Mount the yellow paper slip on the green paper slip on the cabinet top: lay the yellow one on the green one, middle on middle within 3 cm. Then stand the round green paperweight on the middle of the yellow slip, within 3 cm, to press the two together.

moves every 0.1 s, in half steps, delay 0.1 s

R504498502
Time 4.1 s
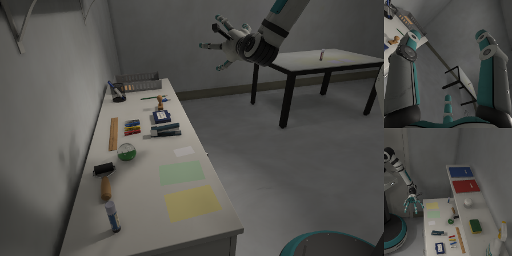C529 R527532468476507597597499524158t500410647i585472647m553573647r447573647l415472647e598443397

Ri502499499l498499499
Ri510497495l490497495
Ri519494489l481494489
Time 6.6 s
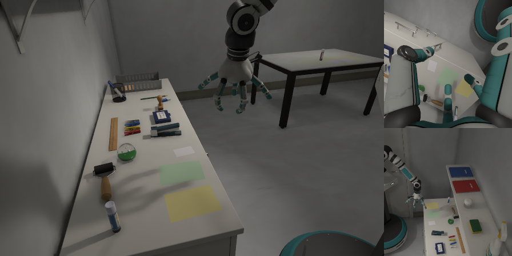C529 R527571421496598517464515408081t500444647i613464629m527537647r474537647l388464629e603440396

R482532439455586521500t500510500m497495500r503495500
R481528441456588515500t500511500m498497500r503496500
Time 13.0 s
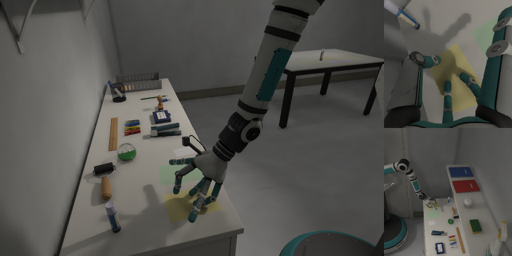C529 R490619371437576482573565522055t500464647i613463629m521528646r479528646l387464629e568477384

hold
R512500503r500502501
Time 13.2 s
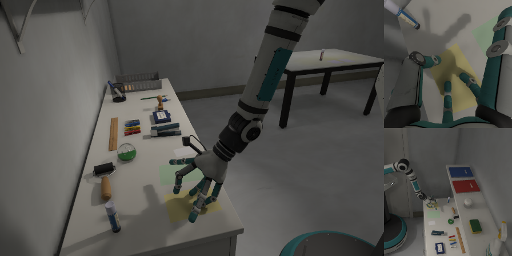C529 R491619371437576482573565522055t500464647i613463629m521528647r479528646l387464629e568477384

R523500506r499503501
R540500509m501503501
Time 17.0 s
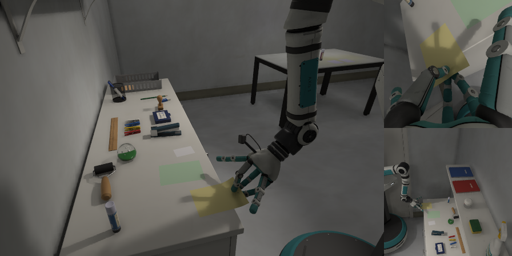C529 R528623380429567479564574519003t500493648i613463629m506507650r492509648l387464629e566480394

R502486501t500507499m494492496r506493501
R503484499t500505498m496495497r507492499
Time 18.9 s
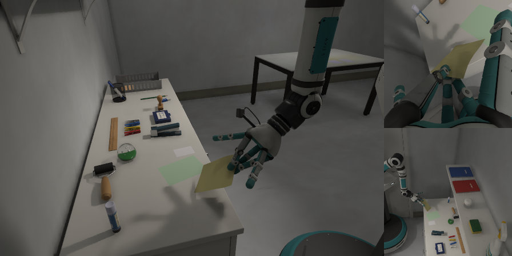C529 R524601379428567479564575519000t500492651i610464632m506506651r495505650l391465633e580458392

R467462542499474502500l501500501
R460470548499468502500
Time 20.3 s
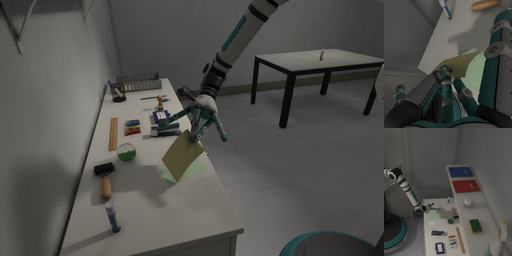C529 R495596409470564430526576559000t500491651i610464632m506506651r495504650l392465634e575479423

R503562521499496502500
R508558521
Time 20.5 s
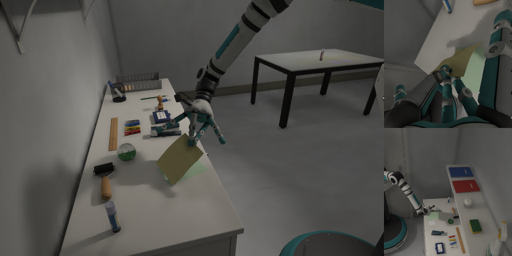C529 R494602412474564428522577560000t500491651i610464632m506506651r495504650l392465634e572487426

R511552520
R510546518
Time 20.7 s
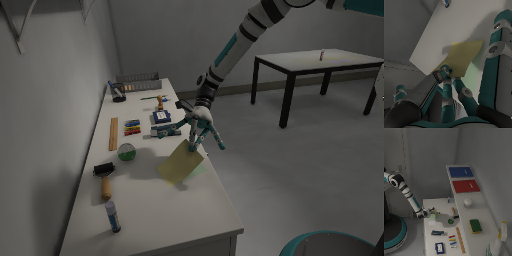C529 R494609414474564428522577560000t500491651i610464632m506506651r495504650l392465634e571493428

R506538511
R506530507
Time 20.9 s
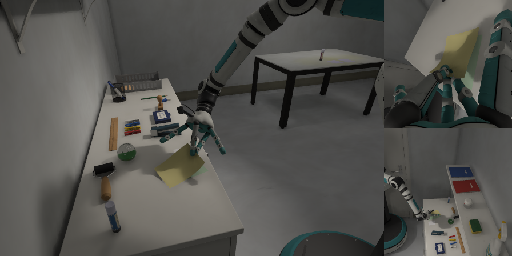C529 R495615416474564428522577560000t500491651i610464632m506506651r495504650l392465634e571498429

R505514504
R504502502
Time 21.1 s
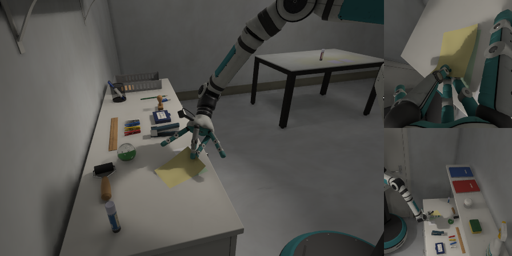C529 R496618417474564428522577560000t500491651i610464632m506506651r495504650l392465634e571501430

hold
hold
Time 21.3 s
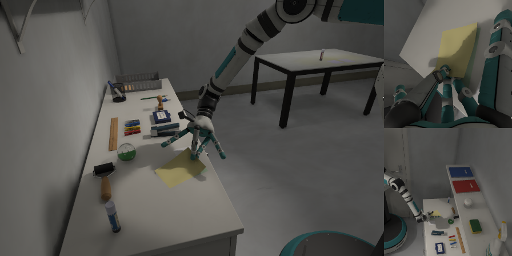C529 R496619417474564428522577560000t500491651i610464632m506506651r495504650l392465634e571501430

R502496501m495495497l499500499
R504496502t500505497i501500499m497498498r500503500l498500498
R511496505t500497498i502500498m501503498r501501496l496499497
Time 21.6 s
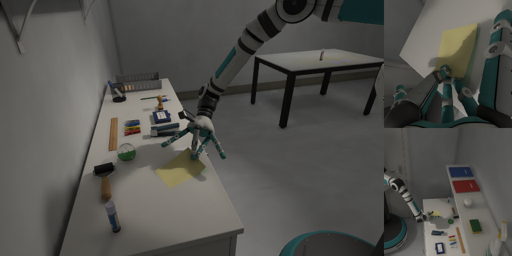C529 R496619417474564428522577560000t500491651i610464632m506506651r495504650l392465634e571501430

R518496508t500494496i503499497m504508496r495510497l495498496
R526494514t500490496m505510496r495511496
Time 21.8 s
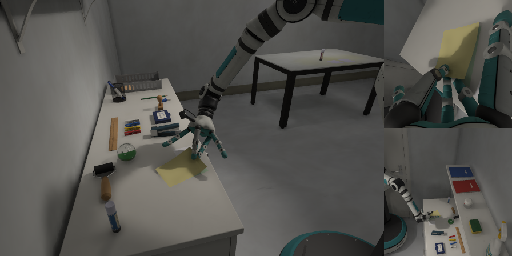C529 R497619417474564428522577560001t500490650i609465632m506506651r494504650l390464632e571501430

R534490518t500490497r493513499
R532476517t500495499i504499496m503505499r497506499
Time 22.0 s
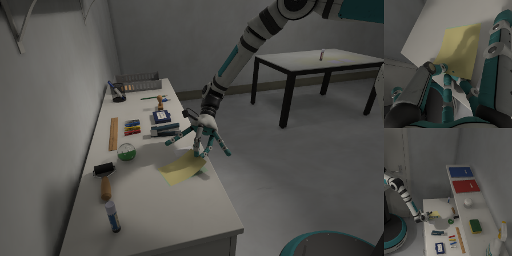C529 R500618419473564428522577560014t500484647i610464632m509512647r492511647l388464630e572499431

R523460513t500499500i503499497r499502500
R507444503r501499500
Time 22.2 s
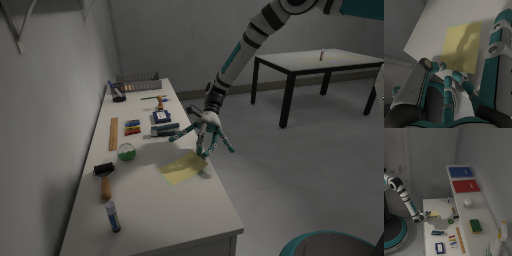C529 R503615421473564428522577560022t500481646i611464631m510515647r489515647l389464631e573496433

R494436495t500501500
R494456495
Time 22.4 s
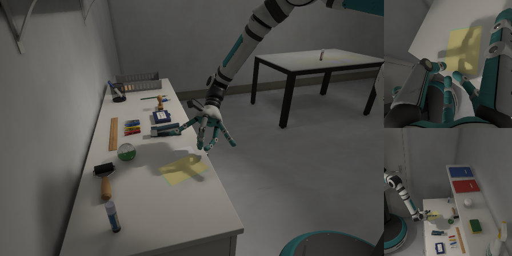C529 R503609421473564428522577560021t500481646i611464631m511515646r489515647l389464631e575491433

R499484497
hold
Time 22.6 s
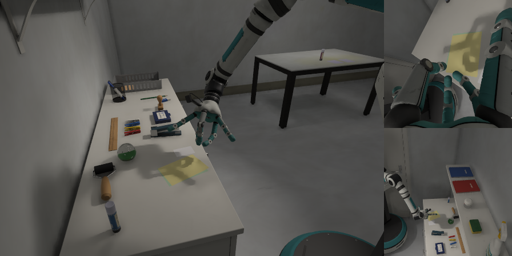C529 R502605420473564428522577560020t500482646i611464631m511515646r490515647l389464631e576487431

hold
R493488501501508498500t500498500m501502500r498502500
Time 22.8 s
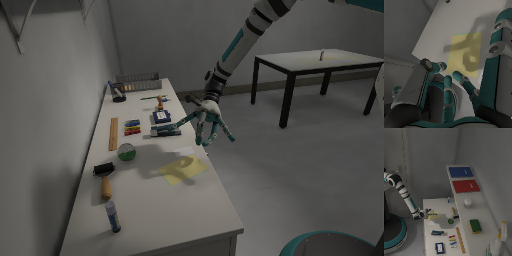C529 R502605420474564428522577560020t500482646i611464631m511515646r490515647l389464631e576487431

R479478502502516496500t500495500m503504500r496505500
R468470503503524497500t500491500m505507500r495507500
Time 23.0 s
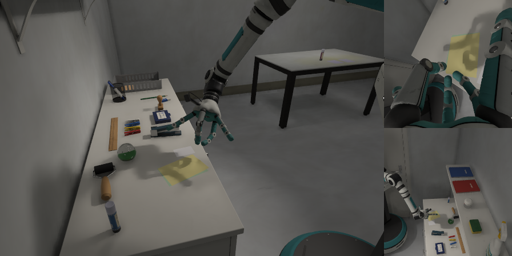C529 R500604421471565429526576560022t500481646i611464630m511515646r489515647l389464631e576486431

R461468504504532495500t500489500m506509500r494509500
R454470503504534495500t500489500m507510500r493509500
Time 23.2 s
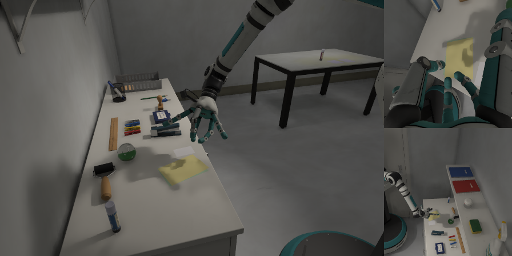C529 R496601421465566434533575558032t500475646i611464630m514519646r486519647l389464631e576483429

R452478504504534495500t500489500m507510500r493510500
R447486504503534495500t500489500m507510500r492510500
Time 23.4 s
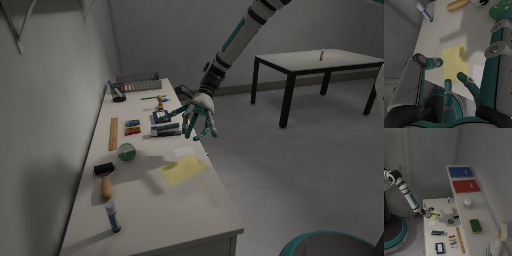C529 R490598421458568440542573554046t500468646i612464630m518525646r482525647l389464631e576480427

R445490505503536493500t500489500m507510500r493510500
R443494505505536494500t500489500m507510500r493510500
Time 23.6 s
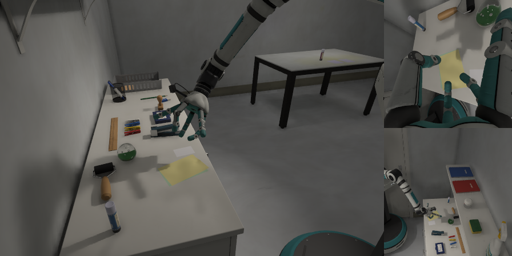C529 R484597422453570446550572548060t500461646i612464630m522531646r478530647l389464631e576479425

R443496505506534496500t500489500m508510500r493510500
R444500503504534495500t500491500m506508500r494508500
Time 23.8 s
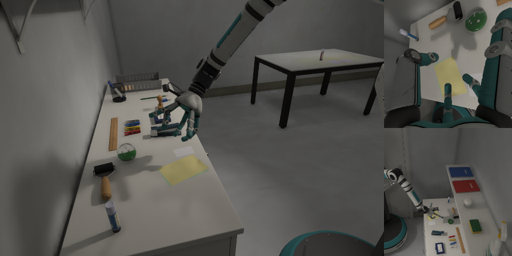C529 R477597423448572454558569542074t500455646i612464630m526536646r474536647l389464631e575478422

R441502504504536495500t500494500
R441502504504536495500
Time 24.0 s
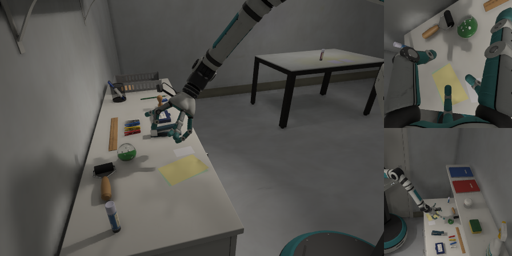C529 R470597423444574463565567535086t500449646i612464630m530541646r470541647l389464631e573479419

R439502503504534495500
R439502503505534494500
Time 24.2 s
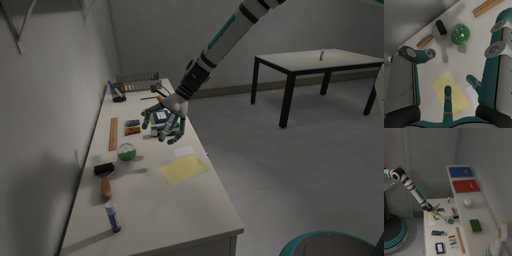C529 R463598424441576471571565527089t500447646i612464630m531542646r469542647l389464631e571480417

R441502504505534494500
R447502504506532496500
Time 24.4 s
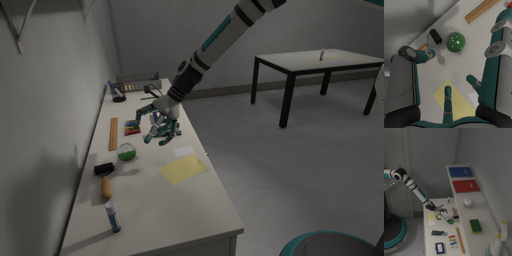C529 R456598424440578480576563518089t500447646i612464630m531543646r469542647l389464631e569483414

R453502502505528498500
R457500502503524497500
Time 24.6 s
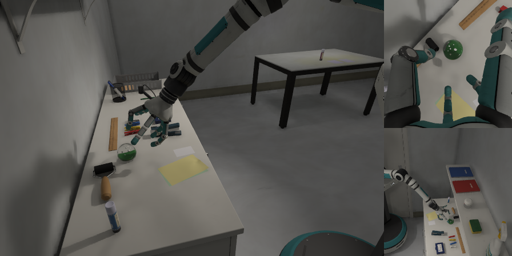C529 R450599425440579489578561510089t500447646i612464630m531543646r469542647l389464631e567487411

R459500503503524497500
R465500504503522497500
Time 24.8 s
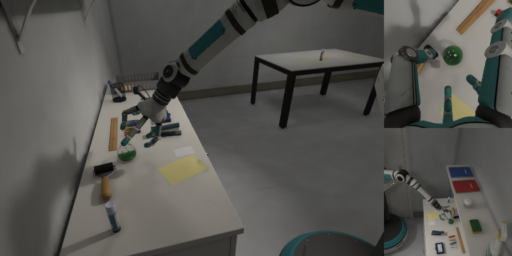C529 R445599425440580495580560504089t500447646i612464630m531543646r469542647l389464631e565490409

R478498501501514498500
R490498502500508500500
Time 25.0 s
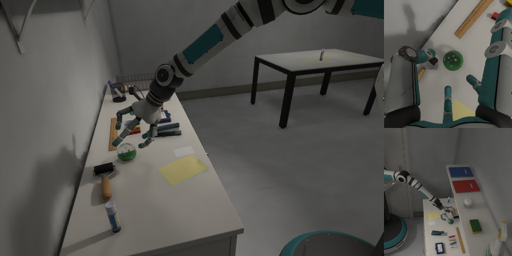C529 R441600426441581500581559499089t500447646i612464630m531543646r469542647l389464631e563495407

R499496502502504501500
hold
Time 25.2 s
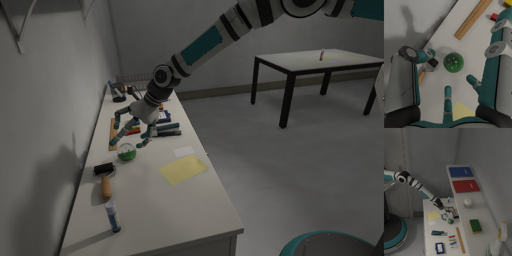C529 R440600426441581502581559497089t500447646i612464630m531543646r469542647l389464631e563496406

hold
R504498502
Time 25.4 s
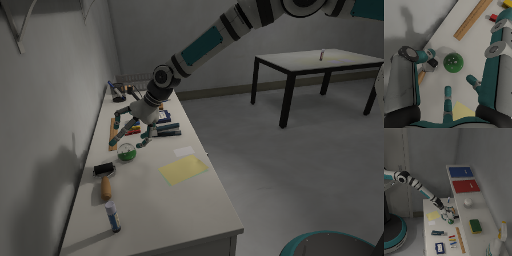C529 R440599426441581502581559497089t500447646i612464630m531543646r469542647l389464631e563496406

R501508503498502499500
R493530506499504497500
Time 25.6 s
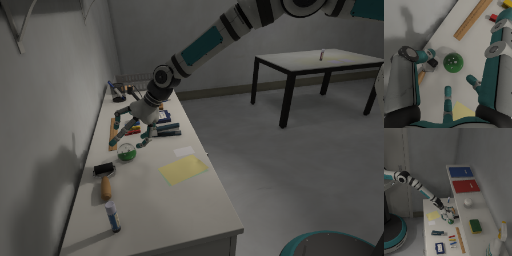C529 R440600426441581502581559497089t500447646i612464630m531543646r469542647l389464631e563496406

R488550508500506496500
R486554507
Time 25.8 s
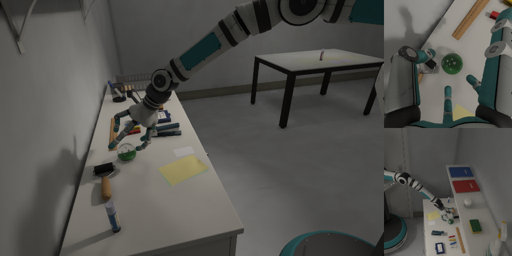C529 R438604427443582503582558495089t500447646i612464630m531543646r469542647l389464631e562500406

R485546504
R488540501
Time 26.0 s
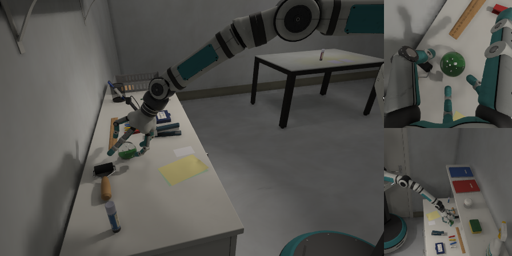C529 R436611427443582504582557494089t500447646i612464630m531543646r469542647l389464631e561509406

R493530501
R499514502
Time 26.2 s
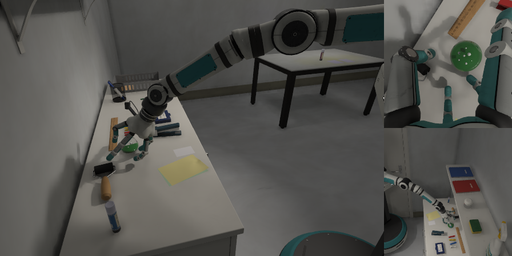C529 R435615427443582504582557494089t500447646i612464630m531543646r469542647l389464631e561517406

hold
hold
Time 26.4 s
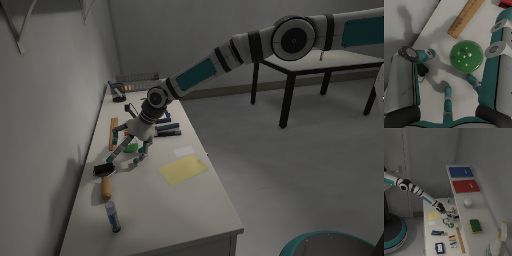C529 R434616428443582504582557494089t500447646i612464630m531543646r469542647l389464631e561521406

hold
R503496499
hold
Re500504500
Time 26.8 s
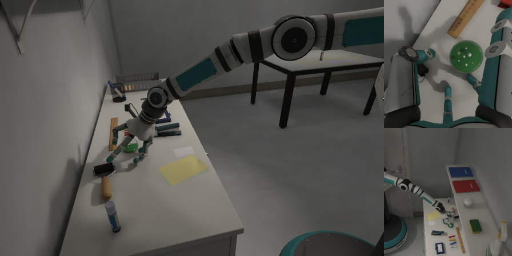C529 R434616428443582504582557494089t500447646i612464630m531543646r469542647l389464631e561521406

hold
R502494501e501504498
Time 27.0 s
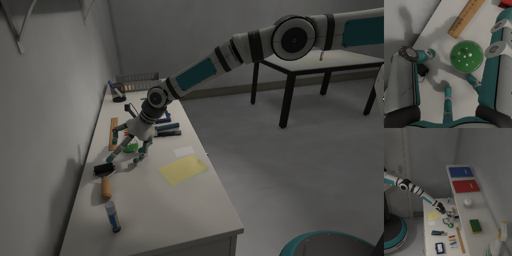C529 R434616428443582504582557494089t500447646i612464630m531543646r469542647l389464631e561520406

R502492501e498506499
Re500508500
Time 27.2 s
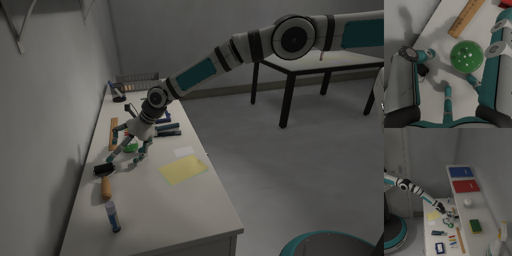C529 R434616428443582504582557494089t500447646i612464630m531543646r469542647l389464631e560520406

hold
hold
